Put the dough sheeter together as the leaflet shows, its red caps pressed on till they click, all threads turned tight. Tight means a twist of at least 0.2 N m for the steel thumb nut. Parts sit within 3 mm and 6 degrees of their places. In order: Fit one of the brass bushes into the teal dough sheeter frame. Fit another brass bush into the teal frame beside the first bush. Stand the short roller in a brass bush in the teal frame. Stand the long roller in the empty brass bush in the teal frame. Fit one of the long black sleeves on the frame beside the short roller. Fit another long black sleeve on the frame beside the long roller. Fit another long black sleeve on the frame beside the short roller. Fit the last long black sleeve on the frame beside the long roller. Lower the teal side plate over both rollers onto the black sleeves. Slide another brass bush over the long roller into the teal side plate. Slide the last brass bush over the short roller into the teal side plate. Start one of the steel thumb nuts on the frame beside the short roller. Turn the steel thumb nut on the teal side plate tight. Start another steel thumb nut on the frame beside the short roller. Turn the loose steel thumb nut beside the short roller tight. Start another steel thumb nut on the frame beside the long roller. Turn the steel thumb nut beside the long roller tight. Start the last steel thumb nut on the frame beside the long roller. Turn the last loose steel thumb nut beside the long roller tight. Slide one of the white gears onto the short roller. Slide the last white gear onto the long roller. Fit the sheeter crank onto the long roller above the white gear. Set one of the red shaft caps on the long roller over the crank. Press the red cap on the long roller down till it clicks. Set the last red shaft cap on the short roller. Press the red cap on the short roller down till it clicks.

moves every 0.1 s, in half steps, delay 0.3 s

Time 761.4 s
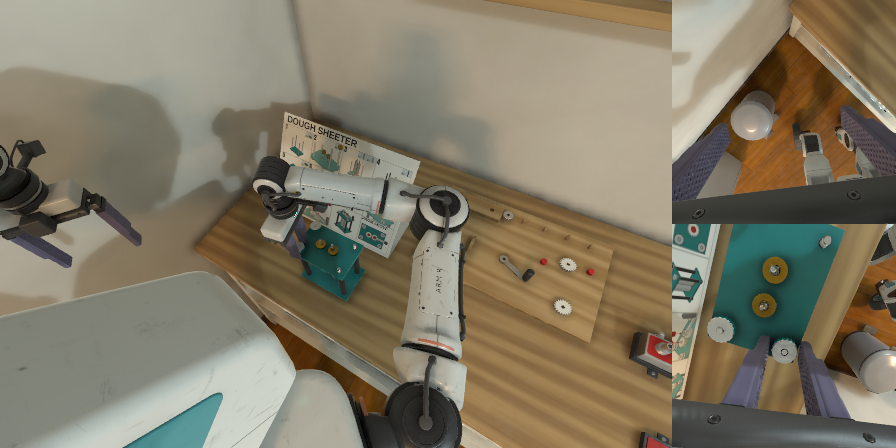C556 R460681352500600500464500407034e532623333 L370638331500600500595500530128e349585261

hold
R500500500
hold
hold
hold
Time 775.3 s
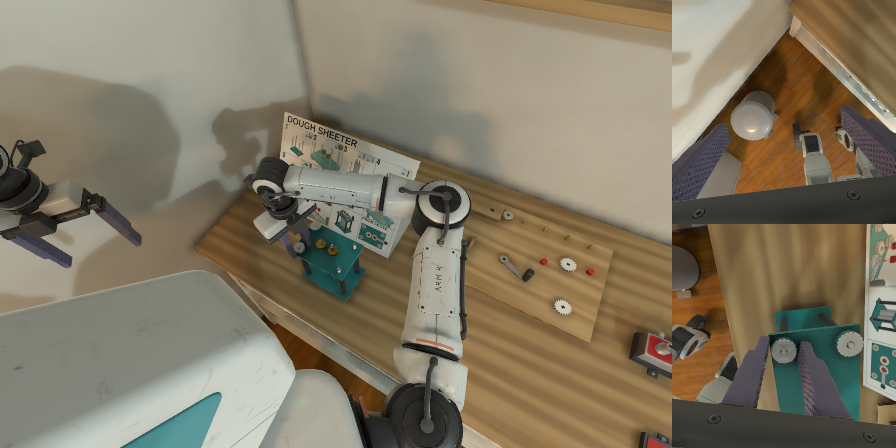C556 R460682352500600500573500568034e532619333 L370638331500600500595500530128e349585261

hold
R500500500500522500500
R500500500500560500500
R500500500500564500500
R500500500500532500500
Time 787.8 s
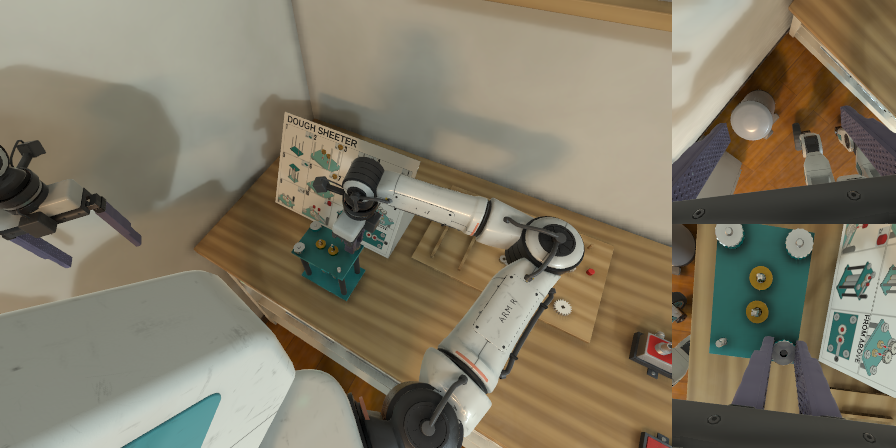C556 R493680352488599507554500584024e568621314 L370638331500600500595500530128e349585261

hold
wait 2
R501500499496500493500
R504500499492500486500
R503500500491500484500
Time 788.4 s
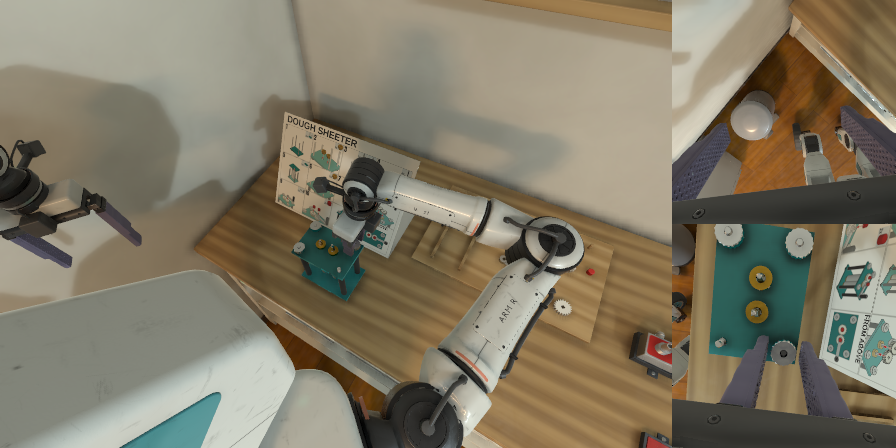C556 R493680352488599507554500584036e568621314 L370638331500600500595500530128e349585261

R503500497492500486500
R503500497495500491500
hold
hold
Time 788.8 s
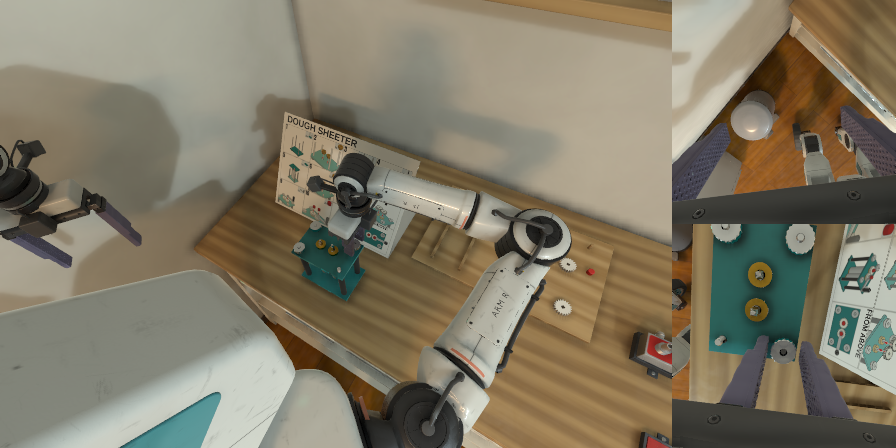C556 R494680352498600502553500584036e562620319 L370638331500600500595500530128e349585261

R500500500500500500497
R500500500500500500497
R500500500500494500500
R500500500500458500497
R500500500500420500500
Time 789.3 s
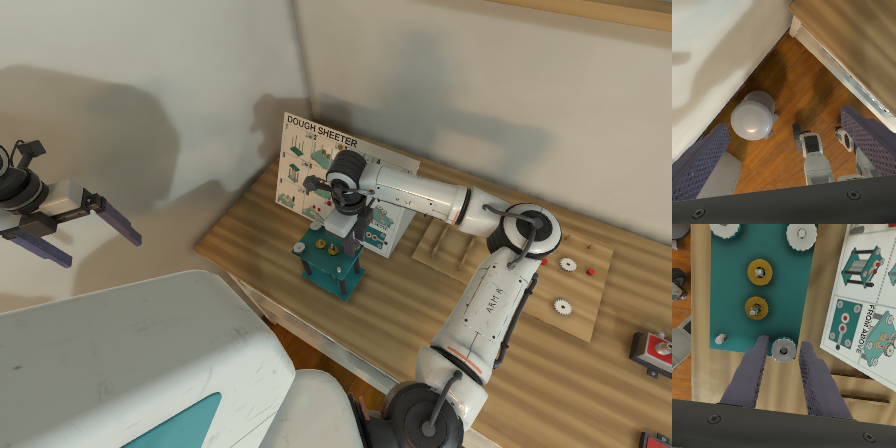C556 R494680352500600500554500584036e561620319 L370638331500600500595500530128e349585261

R500500500500404500500
R500500500500400500500e501498499
R500500500500400500500
R500500500500402500500
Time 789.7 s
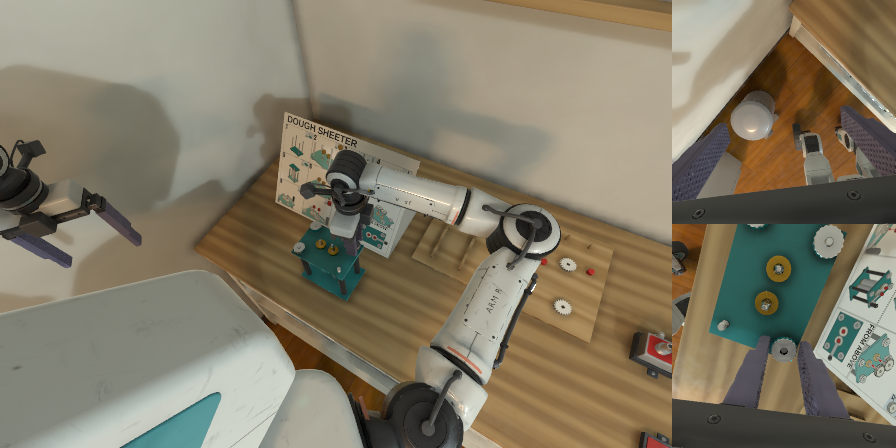C556 R494680352500600500524500597033e561620319 L370638331500600500595500530128e349585261

R500500500500402500500
R500500500500400500500
R500500500500400500500e500500500
R500500500501402499500
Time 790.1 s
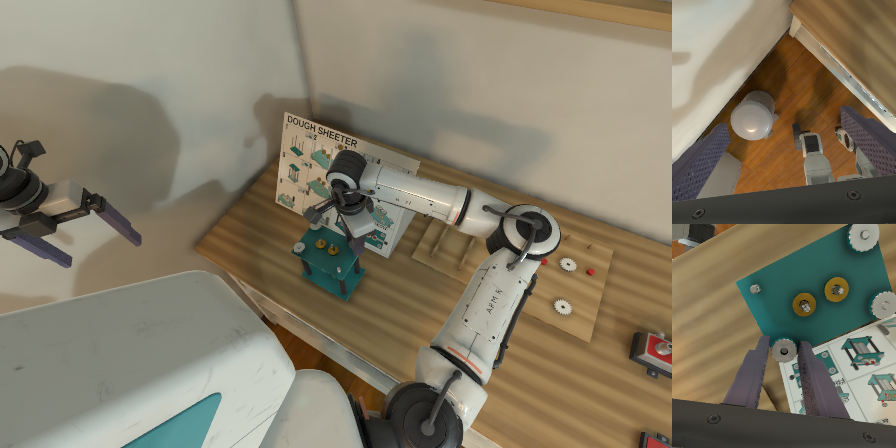C556 R494680352500600500442500582033e561621319 L370638331500600500595500530128e349585261

R500500500501402499500
R500500500500400500500
R500500500499400499500e500498500
R500500500500408500500
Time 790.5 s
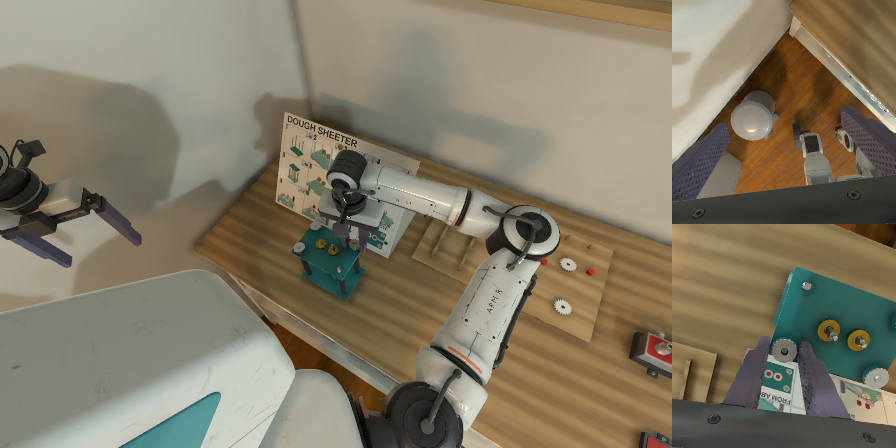C556 R494680352500600500404500528033e561621319 L370638331500600500595500530128e349585261

R499500501500444500500
R500500500500482500500
hold
R500500500500500500500
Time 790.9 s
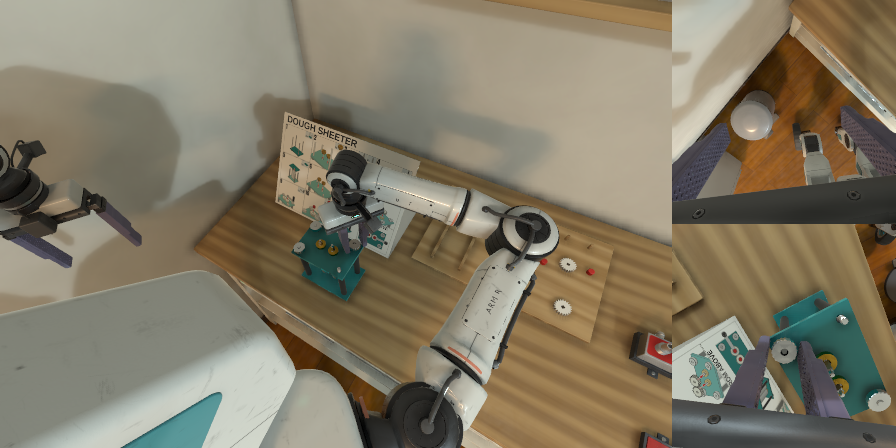C556 R494680352500600500410500456033e561622319 L370638331500600500595500530128e349585261

hold
R500500500500500500467
hold
hold
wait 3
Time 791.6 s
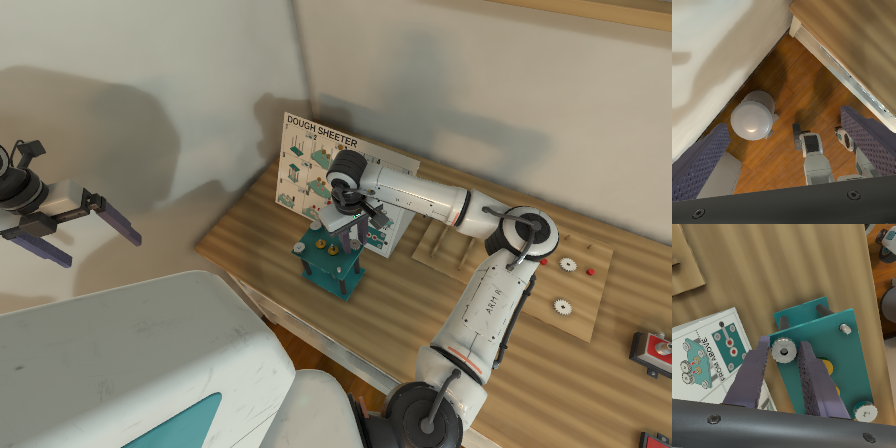C556 R494680352500600500414500448033e561622319 L370638331500600500595500530128e349585261

R500500500500508500500
R500502500500546500500
R500502500500588500500
R500502500500606500500
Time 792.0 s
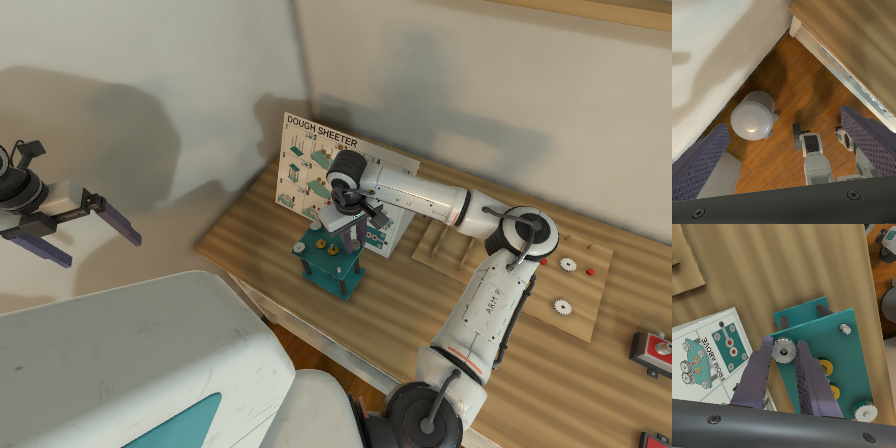C556 R494680352500600500414500449026e561622319 L370638331500600500595500530128e349585261

R500502500500608500500e501494499
R500502500500608500500
R500502500500608500500
R500502500500608500500
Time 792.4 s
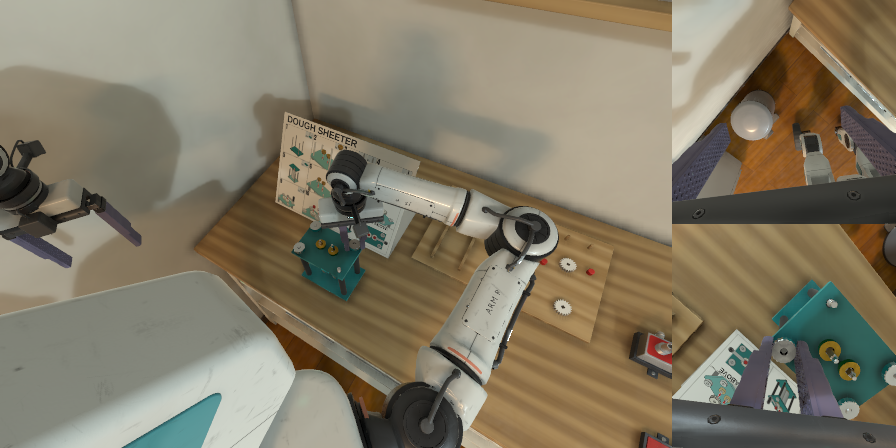C556 R494680352500600500400500502026e561622319 L370638331500600500595500530128e349585261

R500502500500608500500e503492497
R500502500500608500500
R500502500500608500500
R500502500499610501500
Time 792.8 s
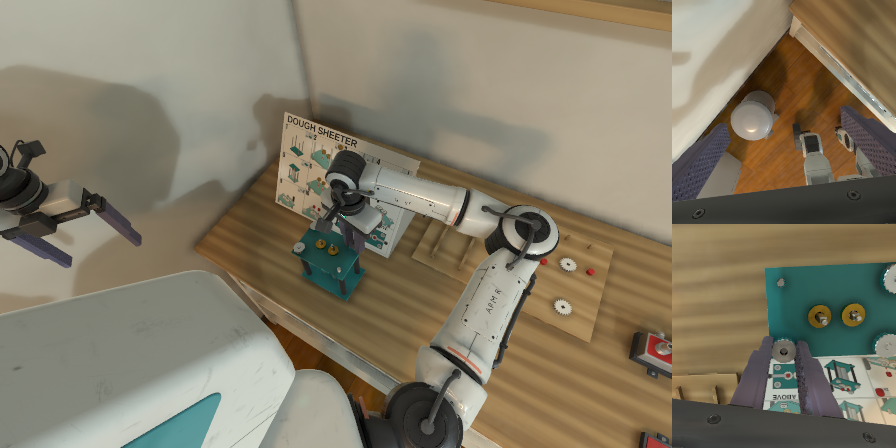C556 R494680352500600500442500582026e561620319 L370638331500600500595500530128e349585261

R500502500500610500500
R500502500500608500500e503492497
R500502500501608501500
R500502500500608500500
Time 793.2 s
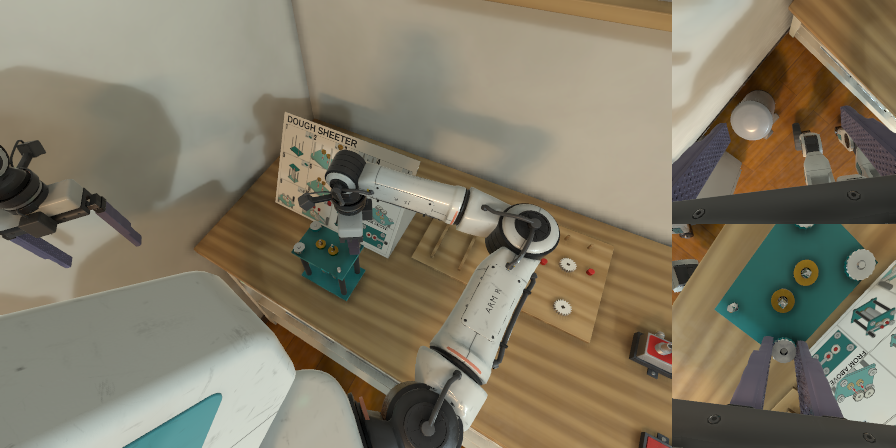C556 R494680352500600500522500597026e561620319 L370638331500600500595500530128e349585261

R500502500500608500500
R500502500500608500500
R500502500500608500500e501494499
R500502500500610500500
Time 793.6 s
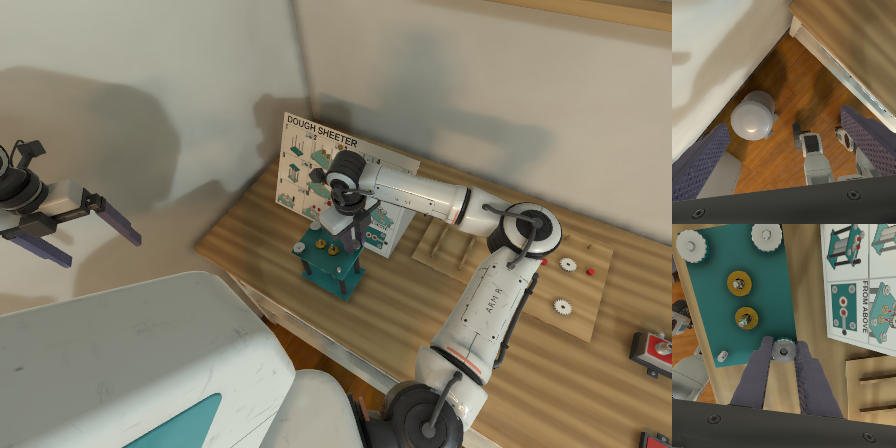C556 R494680352500600500581500558026e561619319 L370638331500600500595500530128e349585261

R500502500500610500500
R500502500500608500500
R500502500501608501500e504494496
R500502500501608501500
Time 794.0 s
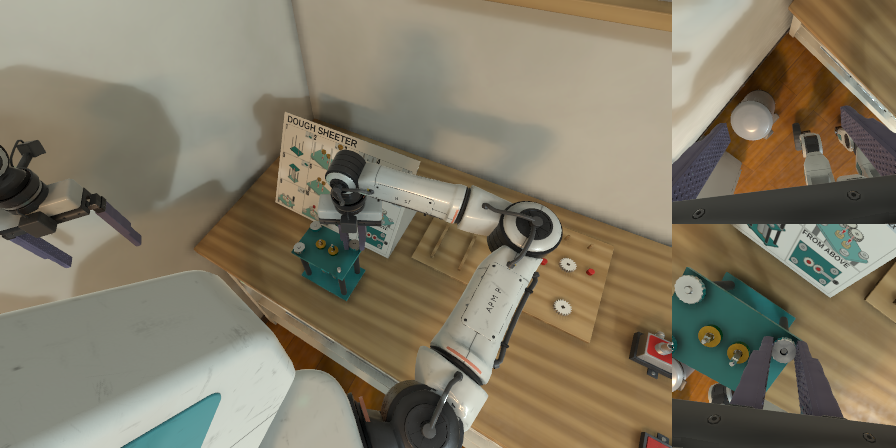C556 R494680352500600500595500468026e561618319 L370638331500600500595500530128e349585261

R500500500500608500500
R500500500500608500500
R500500500500602500500e499490499
R500500500500562500500
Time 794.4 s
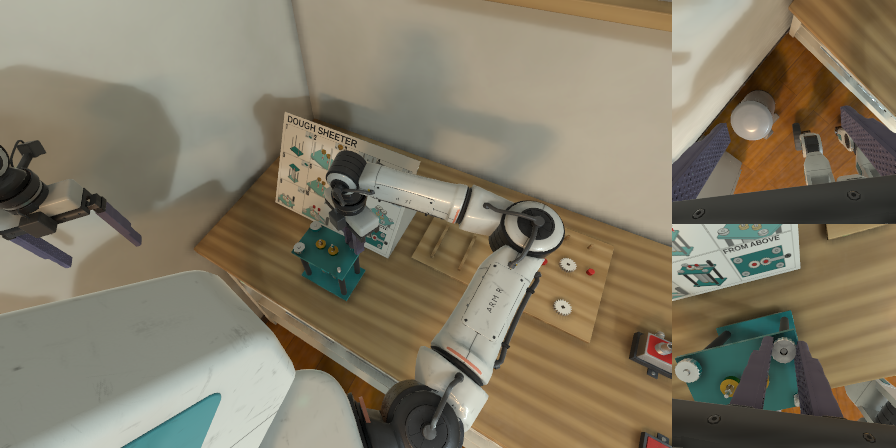C556 R494681352500600500550500413026e561617319 L370638331500600500595500530128e349585261

R500500500500520500500
hold
hold
R500500500500500500510
